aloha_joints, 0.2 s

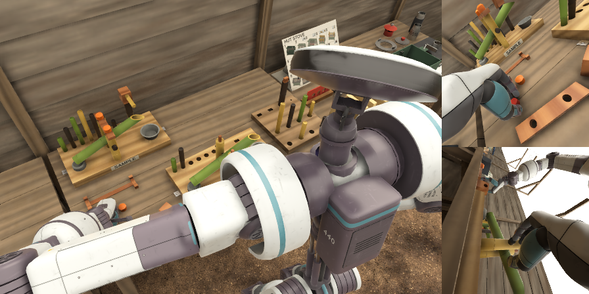R joints 5 43 -59 117 -133 -37 82, 393 6 901, 98 18 2, -17 85 50, 44, tips 22 26 153, 30 90 154, 6 91 155. L joints 16 91 -53 110 15 -17 73, 438 541 802, 0 -1 -100, -100 8 0, 23, tips 21 -37 153, 30 -79 155, 6 -79 155. Torso joints 551. Base. Camera -297 423 1985, 60 -26 -76, -39 -92 1
[0.271, 1.586, -0.931, 1.928, 0.256, -0.293, 1.278, 0.19, 0.021, -0.037, 0.153, 0.030, -0.079, 0.155, 0.006, -0.079, 0.155, 0.085, 0.751, -1.027, 2.047, -2.317, -0.646, 1.425, 0.37, 0.022, 0.026, 0.153, 0.030, 0.090, 0.154, 0.006, 0.091, 0.155, 0.551, 0.000, 0.000, 0.000]

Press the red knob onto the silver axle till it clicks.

[0.271, 1.586, -0.931, 1.928, 0.256, -0.293, 1.278, 0.12, 0.021, -0.041, 0.153, 0.030, -0.074, 0.155, 0.006, -0.074, 0.154, 0.085, 0.751, -1.027, 2.047, -2.317, -0.646, 1.426, 0.37, 0.021, 0.026, 0.153, 0.030, 0.090, 0.154, 0.006, 0.091, 0.155, 0.551, 0.000, 0.000, 0.000]
